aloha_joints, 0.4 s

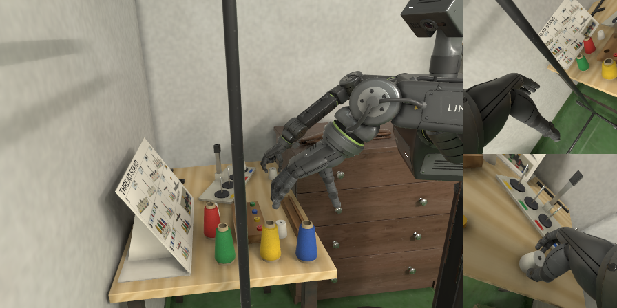R joints 89 68 -119 101 51 -31 50, 527 -335 40, 0 0 -100, 99 15 0, 40, tips 13 13 104, 20 66 106, 6 65 105, -9 34 56, -18 33 50. L joints 52 118 -40 126 101 -57 20, 369 421 318, 0 0 -100, -100 0 0, 81, tips 13 10 103, 18 -89 104, 3 -90 105, -11 -90 102, -24 -88 86. Torso joints 679. Base. Camera 358 949 605, 24 -90 -35, -97 -24 -6
[0.904, 2.056, -0.697, 2.204, 1.758, -0.987, 0.345, 1.00, 0.013, 0.010, 0.103, 0.018, -0.089, 0.104, 0.003, -0.090, 0.105, -0.011, -0.090, 0.102, -0.024, -0.088, 0.086, 1.548, 1.186, -2.071, 1.770, 0.887, -0.540, 0.878, 0.49, 0.013, 0.013, 0.104, 0.020, 0.066, 0.106, 0.006, 0.065, 0.105, -0.009, 0.034, 0.056, -0.018, 0.033, 0.050, 0.679, 0.000, 0.000, 0.000]

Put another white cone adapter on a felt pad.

[0.904, 2.055, -0.696, 2.204, 1.758, -0.987, 0.345, 1.00, 0.013, 0.010, 0.103, 0.018, -0.089, 0.104, 0.003, -0.089, 0.105, -0.011, -0.090, 0.102, -0.024, -0.088, 0.086, 1.548, 1.186, -2.071, 1.770, 0.887, -0.540, 0.878, 0.34, 0.013, 0.019, 0.105, 0.020, 0.057, 0.106, 0.006, 0.058, 0.105, -0.009, 0.034, 0.055, -0.018, 0.033, 0.049, 0.679, 0.000, 0.000, 0.000]
